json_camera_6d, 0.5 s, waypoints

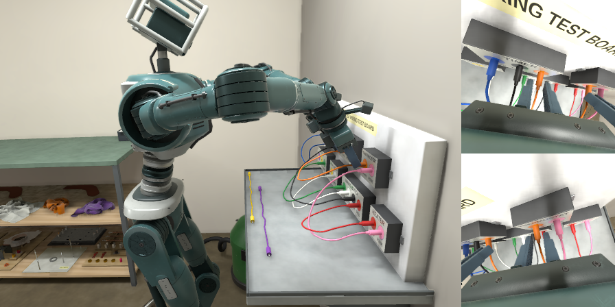R 331 18 819, 55 74 39, -3 48 -88, 21. L 336 -22 955, 54 84 6, -4 9 -99, 21. Base. Camera 507, -4 -96 -29
{"right": {"position": [0.331, 0.018, 0.819], "rotation": [0.837, -0.469, -0.283, -0.027, 0.480, -0.877], "gripper": 0.021}, "left": {"position": [0.336, -0.022, 0.955], "rotation": [0.839, -0.538, -0.081, -0.036, 0.094, -0.995], "gripper": 0.021}, "base": [0.000, 0.000, 0.000]}

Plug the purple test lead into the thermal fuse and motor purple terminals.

{"right": {"position": [0.219, 0.018, 0.812], "rotation": [0.710, -0.332, -0.621, -0.490, 0.400, -0.774], "gripper": 0.021}, "left": {"position": [0.224, -0.061, 1.060], "rotation": [0.731, -0.624, 0.277, 0.426, 0.100, -0.899], "gripper": 0.021}, "base": [0.000, 0.000, 0.000]}
